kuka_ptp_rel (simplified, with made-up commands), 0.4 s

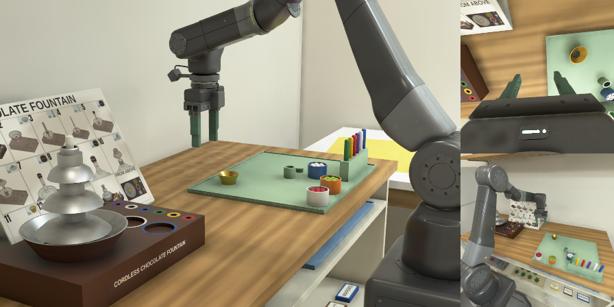R joints 5 42 66 0 72 -6, 629 -118 992, 0 0 -100, 1 -100 0, 69. Torso joints 441. Base. Camera -85 1093 1296, 46 -86 -23, -88 -47 0

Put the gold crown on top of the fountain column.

PTP_REL {A1 8.96, A2 7.12, A3 -4.45, A4 0.01, A5 -2.68, A6 -8.96}
